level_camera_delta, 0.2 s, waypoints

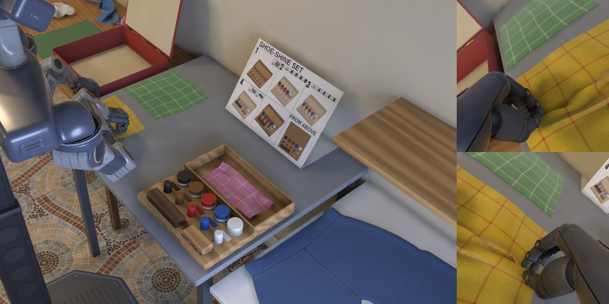R -355 1274 1488, -2 100 5, 78 -2 62, 0, tips 15 39 123, 24 52 125, 6 53 124, -10 43 56, -22 42 51. L -474 1275 1642, 5 100 -4, -78 2 -63, 0, tips 15 -47 121, 23 -52 125, 5 -48 123, -10 -43 56, -22 -42 51. Base. Camera 1290, 3 67 74, 100 -4 0

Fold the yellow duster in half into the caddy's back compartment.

R500493500500500500500t501513495i498493497m500493497r500500500l501499501 L500492501500500500500t501491496i498508497m500503498r500500500l500500500
